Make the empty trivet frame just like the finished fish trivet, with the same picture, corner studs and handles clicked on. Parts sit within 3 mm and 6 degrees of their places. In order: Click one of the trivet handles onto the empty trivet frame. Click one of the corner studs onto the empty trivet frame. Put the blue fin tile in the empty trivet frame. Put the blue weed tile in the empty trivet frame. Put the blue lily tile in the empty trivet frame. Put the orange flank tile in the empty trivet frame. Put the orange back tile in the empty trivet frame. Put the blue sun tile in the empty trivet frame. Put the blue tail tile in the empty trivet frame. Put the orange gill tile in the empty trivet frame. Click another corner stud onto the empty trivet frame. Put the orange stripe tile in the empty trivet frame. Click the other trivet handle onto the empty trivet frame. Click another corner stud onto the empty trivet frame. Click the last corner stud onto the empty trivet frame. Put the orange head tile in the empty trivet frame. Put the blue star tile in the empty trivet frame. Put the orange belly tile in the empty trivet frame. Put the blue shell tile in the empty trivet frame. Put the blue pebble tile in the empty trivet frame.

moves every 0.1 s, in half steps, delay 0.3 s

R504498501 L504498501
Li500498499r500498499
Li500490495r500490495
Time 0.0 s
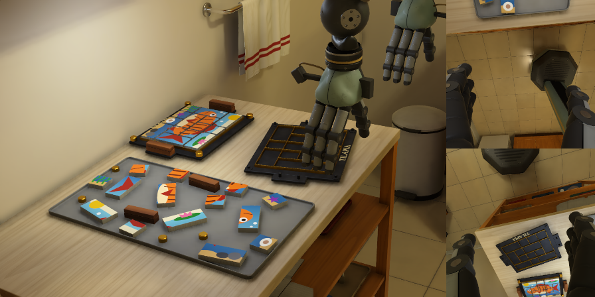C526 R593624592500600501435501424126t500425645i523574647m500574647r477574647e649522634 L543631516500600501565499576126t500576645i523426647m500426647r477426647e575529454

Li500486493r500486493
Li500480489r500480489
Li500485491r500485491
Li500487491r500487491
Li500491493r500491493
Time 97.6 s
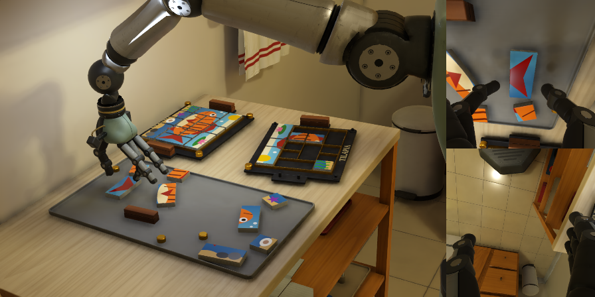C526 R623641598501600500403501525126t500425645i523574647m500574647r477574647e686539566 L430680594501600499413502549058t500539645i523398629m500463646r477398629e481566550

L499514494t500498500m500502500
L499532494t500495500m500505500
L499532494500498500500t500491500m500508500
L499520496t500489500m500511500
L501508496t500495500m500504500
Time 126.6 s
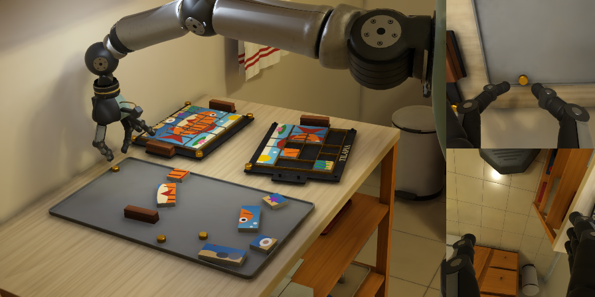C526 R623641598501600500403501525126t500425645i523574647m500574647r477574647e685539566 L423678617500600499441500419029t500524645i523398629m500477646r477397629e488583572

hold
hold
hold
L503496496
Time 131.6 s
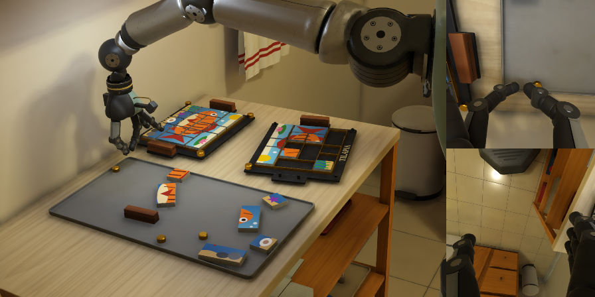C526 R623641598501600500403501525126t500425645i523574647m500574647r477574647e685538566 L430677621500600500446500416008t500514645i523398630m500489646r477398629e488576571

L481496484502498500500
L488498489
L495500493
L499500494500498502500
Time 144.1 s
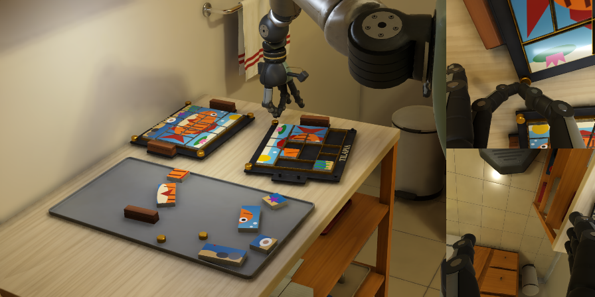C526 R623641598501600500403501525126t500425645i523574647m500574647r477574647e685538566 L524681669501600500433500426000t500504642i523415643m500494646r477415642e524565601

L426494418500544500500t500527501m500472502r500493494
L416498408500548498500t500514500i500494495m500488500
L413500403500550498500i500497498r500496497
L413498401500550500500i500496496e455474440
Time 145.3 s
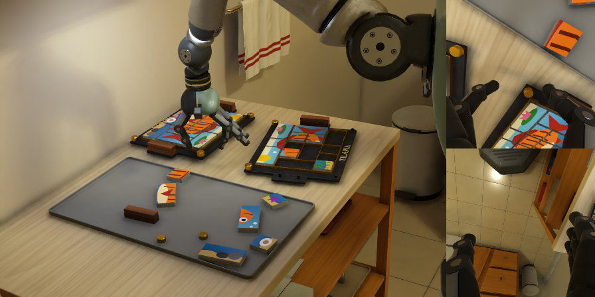C526 R623641598501600500403501525126t500425645i523574647m500574647r477574647e685538566 L475677617502600500401502515061t500540645i523398629m500462647r477402633e497548567

L473512470500520500500
L485512483500510500500r500498498
L494506491r500497497
hold
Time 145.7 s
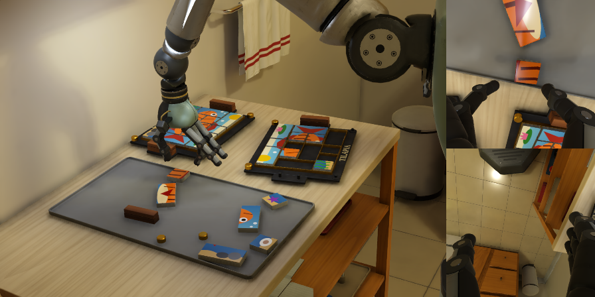C526 R623641598501600500403501525126t500425645i523574647m500574647r477574647e685538566 L463679605502600499410502543060t500539645i523398629m500462647r477404635e496547564

L503496496500500500500
Lr500495496
L500500498t500498500m500502500r500492493
L500516502t500495500m500506500r500493494
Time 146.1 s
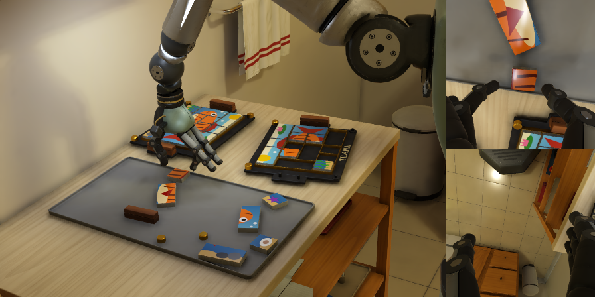C526 R623641598501600500403501525126t500425645i523574647m500574647r477574647e685538566 L462680604501600499411502545060t500539645i523398629m500462647r477405636e496548564

L497530504t500492500m500509500
L498530502t500489500m500511500
L500520500t500488500m500511500
L502510498t500496499i500501501m500506498r500499499
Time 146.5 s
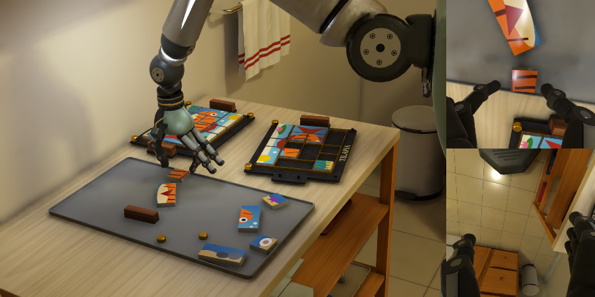C526 R623641598501600500403501525126t500425645i523574647m500574647r477574647e685538566 L462684604502600499411502545052t500536645i523398629m500467647r477400631e494551565

L502502498t500494498i500505505m500510497r500501501
Lt500492498i500506505m500514496r500505504
Li500506505m500513497r500507506
Lt500491498i500506505r500507506
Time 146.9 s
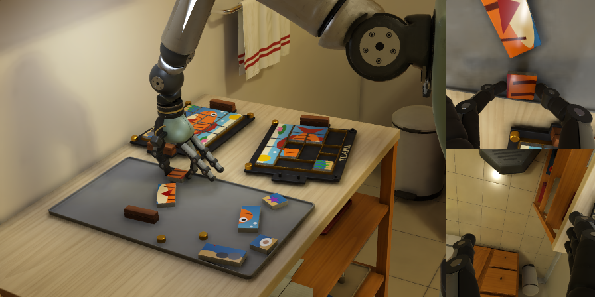C526 R623641598501600500403501525126t500425645i523574647m500574647r477574647e685538566 L461687604502600499411502545038t500529645i523399630m500474646r477400631e493553566

Li500506505r500506505
Li500507505
Lr500503502
L500496498
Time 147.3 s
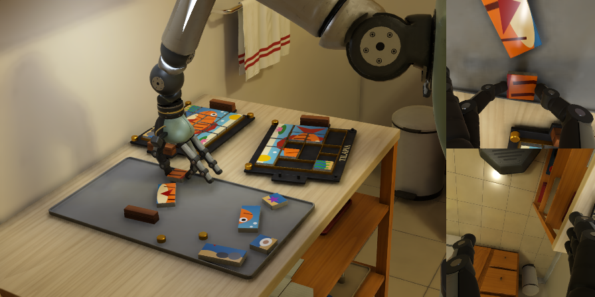C526 R623641598501600500403501525126t500425645i523574647m500574647r477574647e685538566 L461687604502600499411502545036t500528645i523406636m500475646r477407638e493553566

L501484496i500503502r500502501
L503468496
L508456500500506500500i500503502r500503502
L514454501500514500500i500501501r500504502
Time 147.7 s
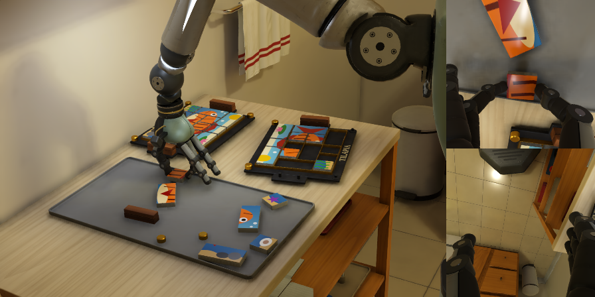C526 R623641598501600500403501525126t500425645i523574647m500574647r477574647e685538566 L461687604502600499411502545036t500528645i523411640m500475646r477411640e493553566

L525470507502530500500
L538488512502546500500i500499499r500502501
L550498516500560500500i500498499r500503501e533488537
L559498520500570500500e542486545
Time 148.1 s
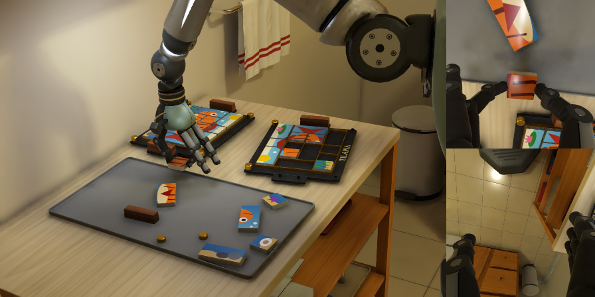C526 R623641598501600500403501525126t500425645i523574647m500574647r477574647e685538566 L464678606501600499417502555036t500528645i523413641m500475646r477415642e498546565

L565498523500574500500e541488541
L565496521500574500500r500504502e522492521
L565496521500572500500e506498503
L563496521502572498500e494502497
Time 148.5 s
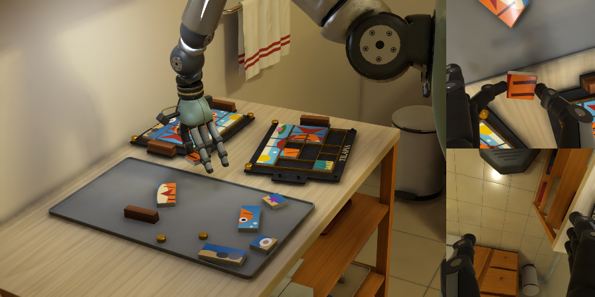C526 R623641598501600500403501525126t500425645i523574647m500574647r477574647e685538566 L475678609501600498448502585036t500528645i523413642m500475646r477418643e504543571

L563498521500574498500e493506496
L563498523500574500500e493510503
L563496523500572500500e502508511
L565496521500574500500e506506513
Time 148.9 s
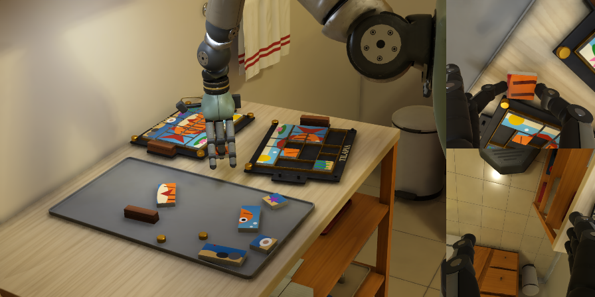C526 R623641598501600500403501525126t500425645i523574647m500574647r477574647e685538566 L491678615500600498508502600036t500528645i523413641m500475646r477422645e506542572

L565496521500574500500e503510515
L565496521502574500500e503512517
L563498521502574498500e504514519
L563498523500574498500e508514522
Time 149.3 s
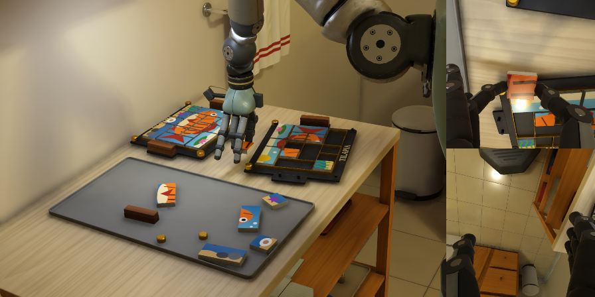C526 R623641598501600500403501525126t500425645i523574647m500574647r477574647e685538566 L503678620499600498554502584036t500528645i523413641m500475646r477422645e507543574

L563498523500574500500e509516524
L563496523500574500500e515514527
L559496520500574500500e513516525
L554498517500572500500e504520521
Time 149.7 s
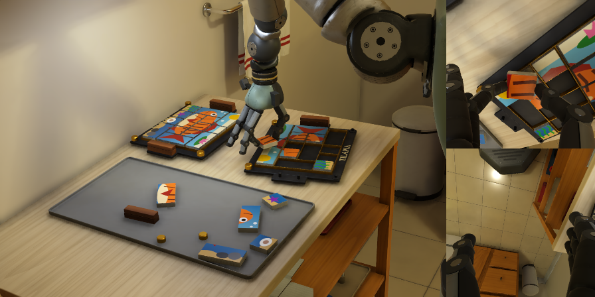C526 R623641598501600500403501525126t500425645i523574647m500574647r477574647e685538566 L517678626499600500591501542036t500528645i523413641m500475646r477422645e508545577

L540506512500560500500e508520522
L529514510500548498500
L519516506500530498500
L514512503502516500500
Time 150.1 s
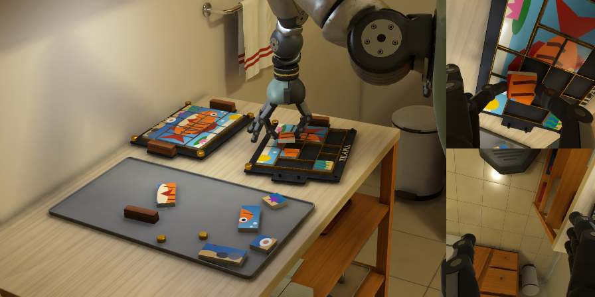C526 R623641598501600500403501525126t500425645i523574647m500574647r477574647e685538566 L529678630498600500599502489036t500528645i523413641m500475646r477422645e510548582

L506504499502506500500
hold
L501496496500500500500
hold
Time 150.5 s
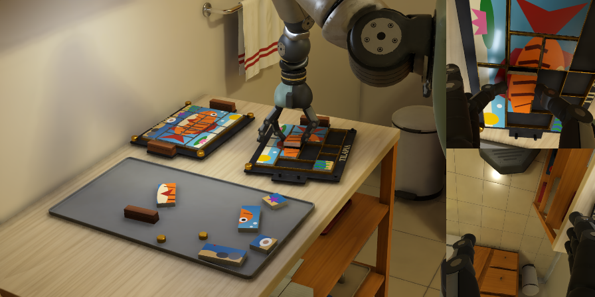C526 R623641598501600500403501525126t500425645i523574647m500574647r477574647e685538566 L533682632498600501595502469036t500528645i523413641m500475646r477422645e513550586

L500498498
L502502498503500507500
L505504497504500513500e513508517
L505504497502500511500
L503504496501500506500e500514510
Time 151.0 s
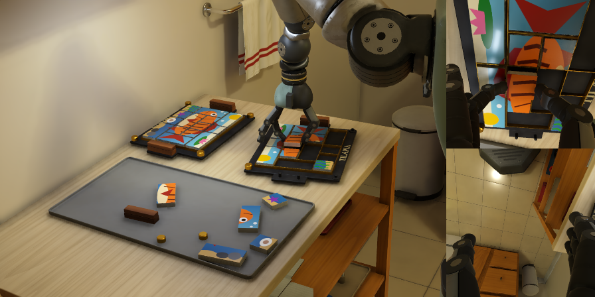C526 R623641598501600500403501525126t500425645i523574647m500574647r477574647e685538566 L533682632499600501595502469036t500528645i523413641m500475646r477422645e513550586

hold
hold
hold
hold
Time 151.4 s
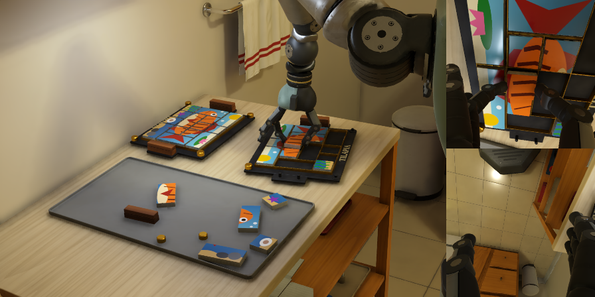C526 R623641598501600500403501525126t500425645i523574647m500574647r477574647e685538566 L533683632491600502595509469036t500528645i523413641m500475646r477422645e514552589

L502498498t500494499i500499499m500510498
L502500498t500498499i500499500m500503499
Lt500501500m500499500
Li500499499
L500498498t500501500m500499500
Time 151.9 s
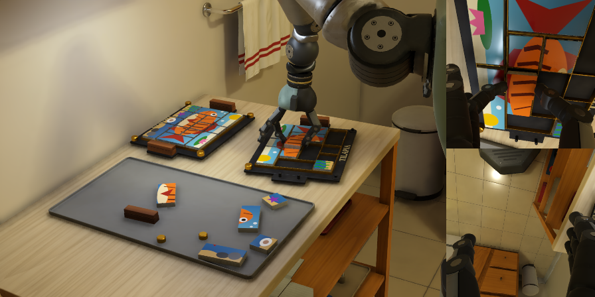C526 R623641598501600500403501525126t500425645i523574647m500574647r477574647e685538566 L533684632491600502595509469037t500529645i523414642m500474647r477422645e514552589

L500496498m500498500
L500484498t500503500m500496500
L500468498t500505500i500496498m500492500r500492496
L501458496t500504500i500490493m500494500r500486492e487488481
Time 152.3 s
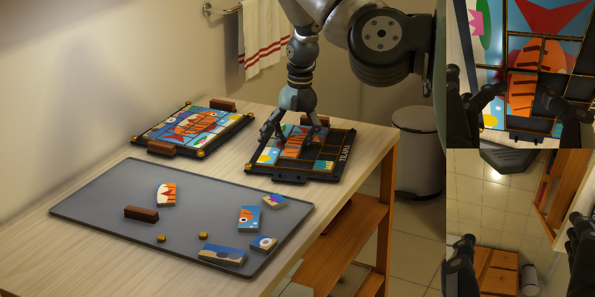C526 R623641598501600500403501525126t500425645i523574647m500574647r477574647e685538566 L533684632491600502595509469039t500531645i523413641m500474646r477422645e514552589

L501454496t500502500i500489492r500485491e478494477
L501460496m500499500r500487491e483494480
L501470496i500493494r500488491e496492489
L502482498e502494498
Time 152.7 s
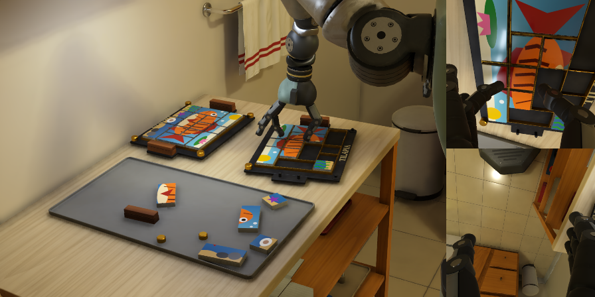C526 R623641598501600500403501525126t500425645i523574647m500574647r477574647e685538566 L533677632491600503595509469049t500534645i523407637m500467646r477413640e511549584

L502492498e504500503
Li500498498r500497498
hold
B500499500
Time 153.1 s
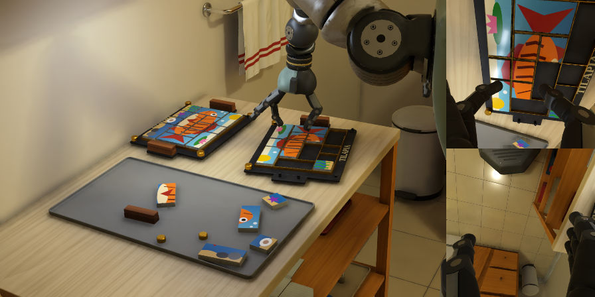C526 R623641598501600500403501525126t500425645i523574647m500574647r477574647e685538566 L533672632491600502595509469050t500534645i523399631m500467646r477399631e510547582

B497491498
B492477495
L507494495502500502500r500498498 B487462492
B484454491
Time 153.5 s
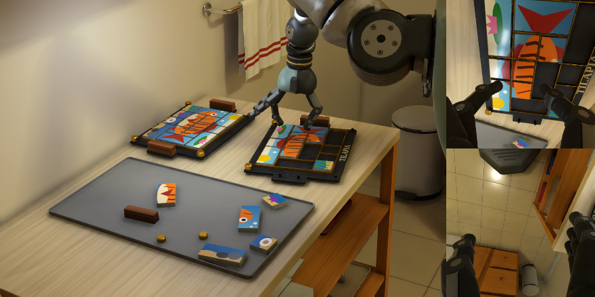C526 R623641598501600500403501525126t500425645i523574647m500574647r477574647e686538565 L533672631491600502595509469050t500534645i523398629m500467646r477399630e512547582

B483451490
B485457491
B489469493
B495486497
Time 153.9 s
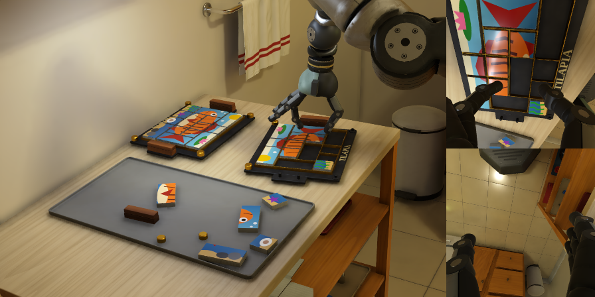C526 R641641587501600500404501528126t500425645i523574647m500574647r477574647e705538552 L552671623491600503594510466050t500534645i523398629m500467646r477399631e531547573

hold
hold
hold
hold
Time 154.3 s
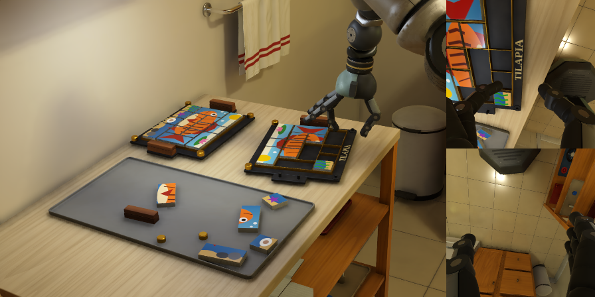C526 R653641579500600501404500529126t500425645i523574647m500574647r477574647e712539546 L565671617490599503593510465050t500534645i523398629m500467646r477399631e539548570

hold
hold
hold
hold
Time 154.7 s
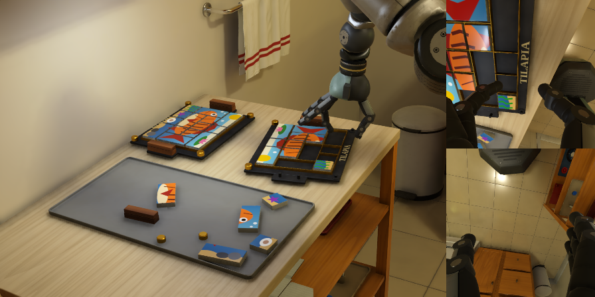C526 R651641581501600500404501529126t500425645i523574647m500574647r477574647e713538546 L563672618491600503593510465050t500534645i523398629m500467646r477399631e539547570

hold
L488498489500494500500r500498498
L471498480500486500500t500496500m500504500
L447498471500478498500t500495500m500505500
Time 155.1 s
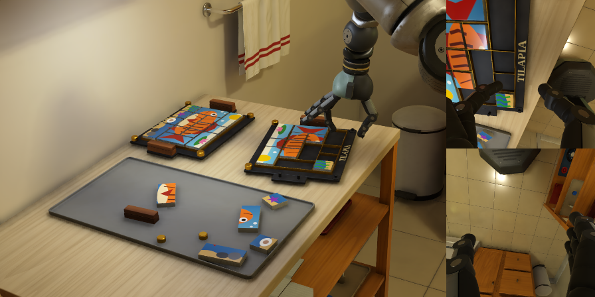C526 R652641581501600500404501529126t500425645i523574647m500574647r477574647e712538546 L563672618491600503593510465050t500534645i523398629m500467646r477399631e539547570

L424502461500470498500
L404504450500464498500t500498500r500498498
L393504444500462498500t500495499i500503503m500508498r500500499
L387504441500462498500t500499500i500499500m500501500r500498498
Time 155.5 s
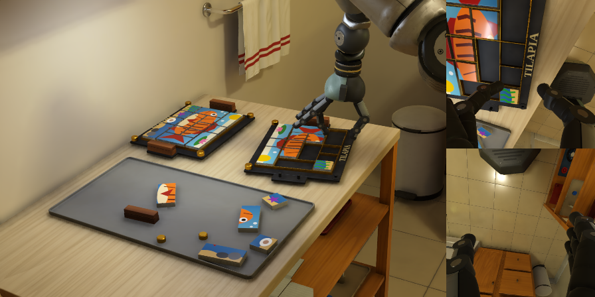C526 R652641580501600500404501529126t500425645i523574647m500574647r477574647e712538546 L556672615491600502596509474045t500532645i523398629m500469646r477400631e533548565

L389502441500462498500t500496499i500501501m500504499
L387502441498462498500t500500501i500499499m500498501r500497498e479490443
L385504441498462498500e489486453
L385504441500462498500r500496497
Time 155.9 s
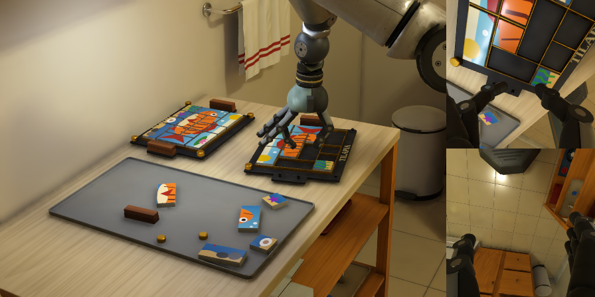C526 R651641580501600500404501529126t500425645i523574647m500574647r477574647e712538546 L533673604493600500600507502036t500528644i523398630m500475646r477402633e519552549

L383504440500460500500
L383504440500460500500
L385504441502462498500
L387502441502462498500
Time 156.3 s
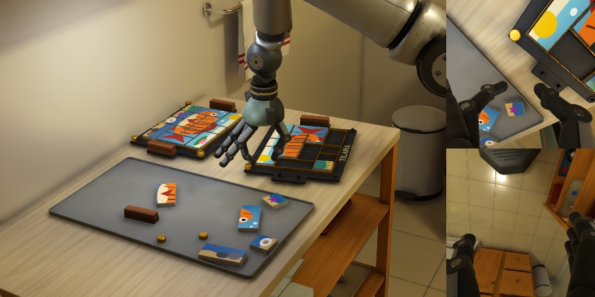C526 R652641580501600500404501529126t500425645i523574647m500574647r477574647e713539546 L508674592496600498595504530037t500528645i523399631m500474646r477399631e515549537

L387502441500462498500
L385504441500460498500
L390504446502462500500r500498498
L396502447502462500500
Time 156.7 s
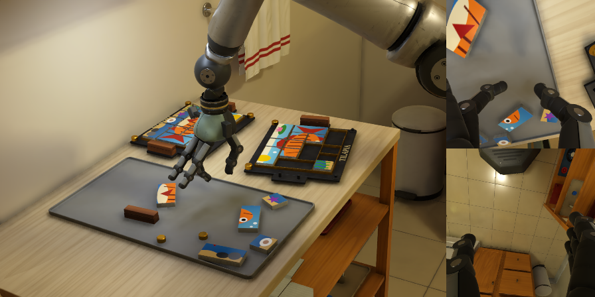C526 R652641580501600500404501529126t500425645i523574647m500574647r477574647e713539546 L479675577498600498580503560038t500529645i523399631m500473646r477399630e512552529

L411502454502464498500
L428500463502468500500
L447500471502474500500
L467500481502484500500
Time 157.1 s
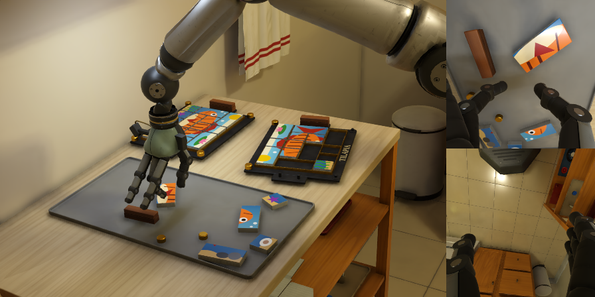C526 R652641580501600500404501529126t500425645i523574647m500574647r477574647e713539546 L457676567500600499562501578038t500529645i523399631m500473646r477399631e509557528

L484500489500492502500
L495498493
L501498496
hold
